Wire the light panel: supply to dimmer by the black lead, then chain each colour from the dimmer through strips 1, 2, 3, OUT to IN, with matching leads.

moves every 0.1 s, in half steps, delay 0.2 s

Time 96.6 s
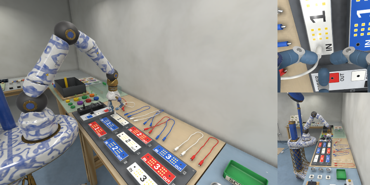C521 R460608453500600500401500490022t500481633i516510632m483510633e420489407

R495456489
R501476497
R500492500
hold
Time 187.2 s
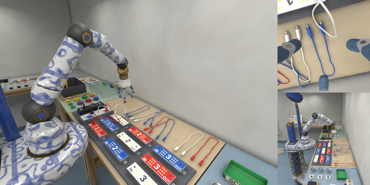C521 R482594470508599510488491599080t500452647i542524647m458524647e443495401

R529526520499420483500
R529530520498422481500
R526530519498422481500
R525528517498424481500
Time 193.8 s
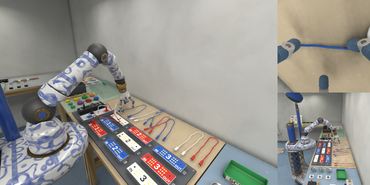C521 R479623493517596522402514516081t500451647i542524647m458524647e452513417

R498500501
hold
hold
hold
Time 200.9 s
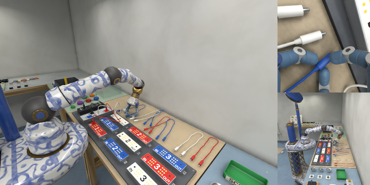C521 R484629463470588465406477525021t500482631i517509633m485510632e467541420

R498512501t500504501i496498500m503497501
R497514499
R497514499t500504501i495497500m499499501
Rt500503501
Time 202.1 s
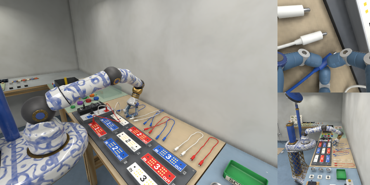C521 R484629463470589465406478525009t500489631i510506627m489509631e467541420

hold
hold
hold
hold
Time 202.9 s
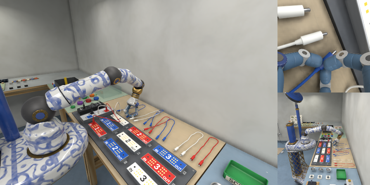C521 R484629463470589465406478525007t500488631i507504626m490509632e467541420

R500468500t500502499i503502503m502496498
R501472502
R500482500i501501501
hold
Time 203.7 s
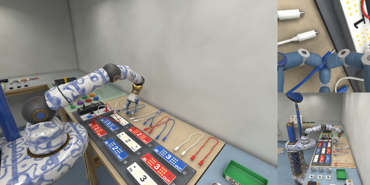C521 R484622463469588465406477525009t500488632i510506629m489509632e466537419

R497414517528498479500
R496396521532498474500t500500499i502501501m500499499
R494380527538498472500m500499500
R493376527541498470500t500501499i503502503m501498499
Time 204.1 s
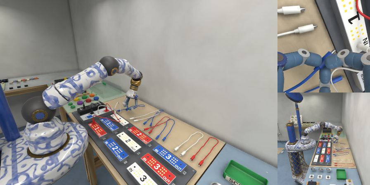C521 R484607467482596480403486519009t500488632i509505628m489509632e462518410

R493374527541496469500m501498499
R493374529541496469500i501501501m501499499
R492376532541496469500i500500499m502499499
R495376533542496466500t500502499i499499499
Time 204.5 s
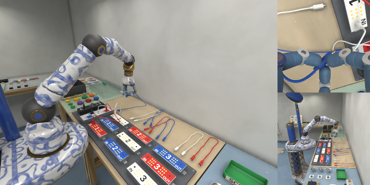C521 R483584473502600506401501515011t500487632i512507630m489509632e448496396

R493378534540498467500m503498498
R494378536539498469500m502498499
R495378533535498471500t500502499i499499500m503498499
R496378526531498475500t500503499
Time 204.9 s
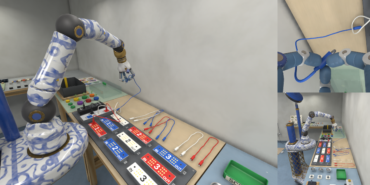C521 R482558481524591534403520516010t500488632i511506629m489509632e432485386

R498388516519498485500t500503498i498499500m503497498
R501402506t500504498m504497497
R503428501t500504497i498499499m504496496
R503448501
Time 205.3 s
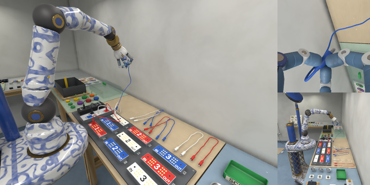C521 R482531486536579550407531519009t500488632i510505629m490510633e423482381

R506462499t500505497i498499500m505495496
R509468496
R515472493m505494496
R519476494
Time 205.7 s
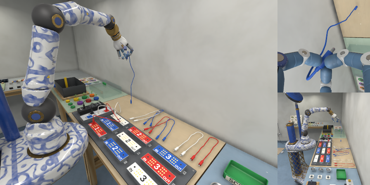C521 R483522485536579550407531519008t500488632i509505628m490510633e424482382

R523486492
R526494490t500504497i502502502m503495497
R526504490i502502503
R525512491i503502503m503494497
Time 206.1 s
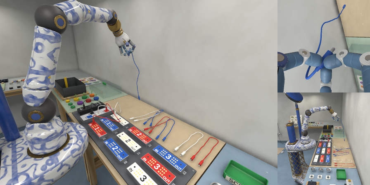C521 R487518484536579550407531519007t500488633i508504628m490510633e426482382

R521522493
R515526493
R508530494502504499500i500500501
R503534497502506499500
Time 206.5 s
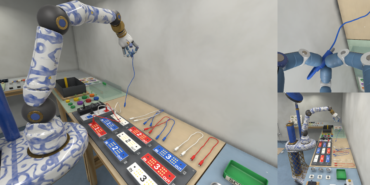C521 R492522482536579550407531519009t500488633i511506630m490510633e428483382

R498548496502512499500
R495564494502520499500
R483584486502534499500
R470596478500548500500i499499499m504494496
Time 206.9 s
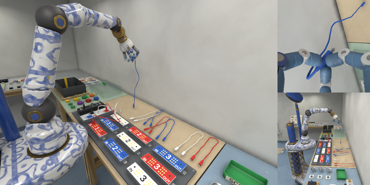C521 R492532481541578548409531527009t500488633i511506631m490509633e425482381

R461600472501556502500t500505497i498499499
R457596467503558501500i498498499m505493495
R457596462504560498500t500505496
R456592465506560495500i499500500
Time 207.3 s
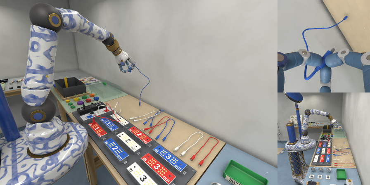C521 R485552475555577532424529558008t500488633i510505630m490509633e420481384

R455594463509560491500
R451592459508554490500e512516547
R438584445507542490500e505512535
R425576435505530496500
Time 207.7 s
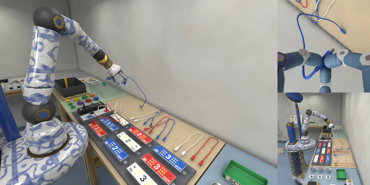C521 R477569468567573514451528583008t500488633i509505629m490509633e420483392

R417570428504522498500
R419568427502518499500
R420574429500516500500
R427580434500514500500
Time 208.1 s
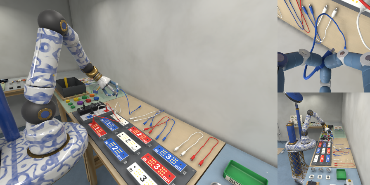C521 R462585455571570503470526592008t500488633i509505629m490509633e418484395

R446590452501510502500i501500501
R470594472
R488580488
R496556495
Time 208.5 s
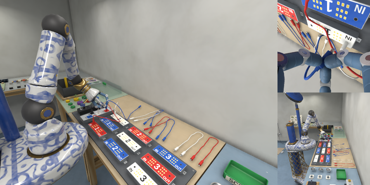C521 R449602443572570499477525594008t500488633i509505630m490509633e419490408

R497526499
Rt500504497i502501502m503494496
R500500500
hold
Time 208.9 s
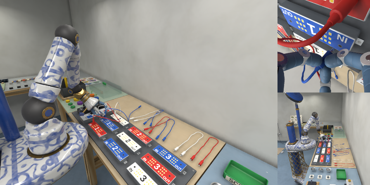C521 R448613443571570498477525594008t500488633i510505630m490509633e421495415

R500500500500502500500i499500500
R497504503500514500500
R494510505502522499500
R495512504502518499500
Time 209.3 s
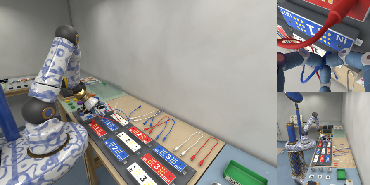C521 R448613442571570498478525594009t500488633i511506631m490509633e421495416

R501510502
R505506502
R508506503
R506506504
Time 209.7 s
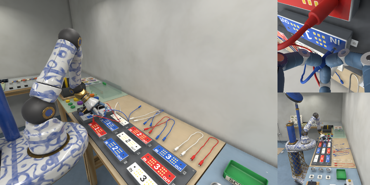C521 R447615443571570491488524596009t500488633i510506631m489509633e422498419

R505506502501500502500
R503506501501500506500
R500506500501500508500
R498506501504500514500t500506496i500498500m505495496
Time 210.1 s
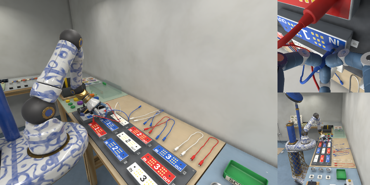C521 R448616444570571491488524596009t500488633i510506630m489508633e423498419

R498504501506500517500i499498500m506495496
hold
hold
hold
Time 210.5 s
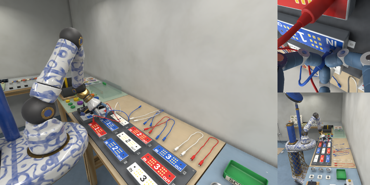C521 R448617444563577493486520597009t500488633i510505630m489508633e424496415

hold
hold
R496502502500500504500t500507495i498499499m507495495
R492502501501500506500t500508495i497498498m509494494
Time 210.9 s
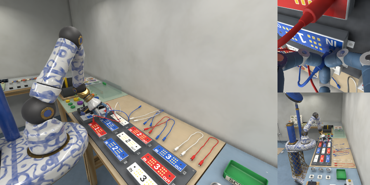C521 R448617444563577493486520597008t500488633i510505630m489508633e424496415

R490504502502498505500
R490504502502498505500
R495504502i499499500m508492494
R498506501
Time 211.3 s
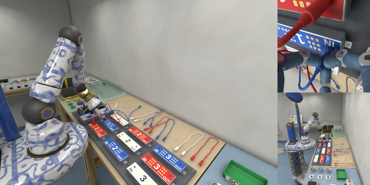C521 R446617444560579494485519597007t500488632i508503629m490510632e424495414

R500506500501500502500m507490493
R502506499
R502506499
hold
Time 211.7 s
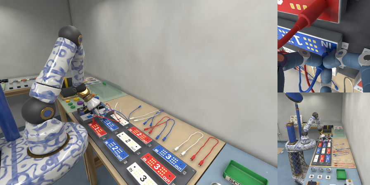C521 R446618444559580494485518597007t500489632i508503629m490510632e425495414

Ri500501500
hold
hold
R500502500t500504497m504495497
R500500500498502505500t500500501i500499500m500500501
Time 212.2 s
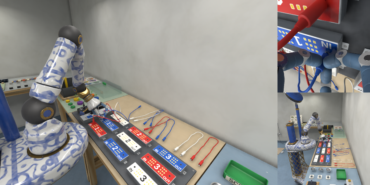C521 R446618444559580495485518597007t500488632i508504629m490510632e425495414

R503490501493510527500t500499500i501500500m499500500e531488466
R505478502490516551500t500498500i502500500m498501500e553480439
R507474501500510564500t500497499i503501500m498501499
R507478501515504563500t500497500i503502500m497501500
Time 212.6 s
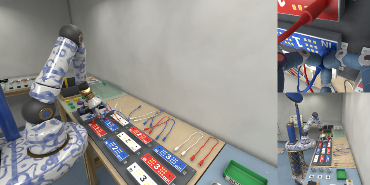C521 R446616444538591487487520597010t500487632i509504629m489511633e430493408

R509484500522502558500t500494500i505504501m496501500
R512490501520500548500t500503500i500502503m501495500
R507496501513500529500t500505500i499500503
R503498501506500513500i498499502
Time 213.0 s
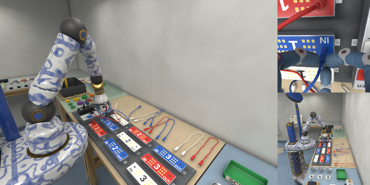C521 R447613444505600497484504599016t500483632i512507630m486511632e441490391

Rt500505500i497498501m504497500
Rt500504500i496498500m504497500
Rt500505500i496498500m504498500
Rt500499500i496498500m504497500
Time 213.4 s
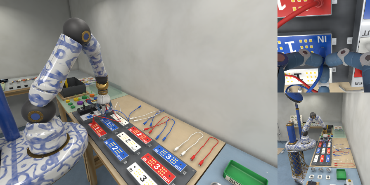C521 R447613444499600500484500599005t500490633i509505633m490506633e444491389

Rt500499500i496498500m500499500
Ri496497500
Ri499500499m501499499
Rt500504497i496498496m506497496
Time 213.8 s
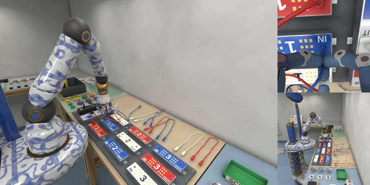C521 R447613444499600500484500599002t500490633i506503633m491505633e444491389

Ri496498496
hold
Rm506497496
R500502500t500505498i494497496m507496496
R500506500t500505497i494497495m508496495
R498512501t500506497i493496495
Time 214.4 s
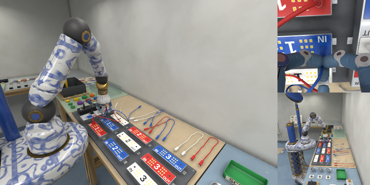C521 R447613444499600500484500599001t500490632i506503632m491505633e444491389

R497520499t500506496i492496494m509495494
R499524498t500507496i492495494m510494493
R500524500i491495493
R500528500t500508496m511494493
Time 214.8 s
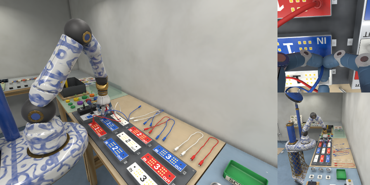C521 R446615444500600500484500599002t500490632i506503632m491505632e444492390

R501530502t500509495i489494492m512493492
R501528502i488494492m513493492
R501528502
Rt500510495i487493491m514492491
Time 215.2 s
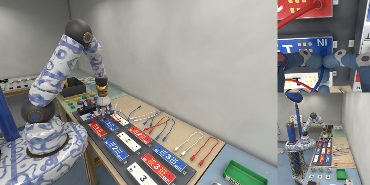C521 R446616444500600500484500599003t500489631i507503631m491505631e445492391

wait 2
R502522499t500509497i488494493m513493493
R502518499t500502500i497499498m505497498
R502514499t500494502i507505501m495503501
R502512499t500491502i511507502m492505502
R502508499t500489504i512508504m490506504
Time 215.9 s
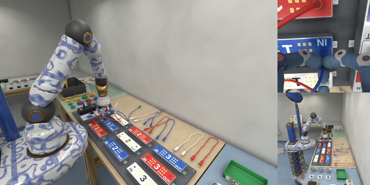C521 R446616444500600500484500599004t500489629i507503629m491505629e445492391

R502504499t500488506i508505503m489506506
R502498499t500495502i503502501m496502502
R500490500t500502500i499499500m501499500
R495478502
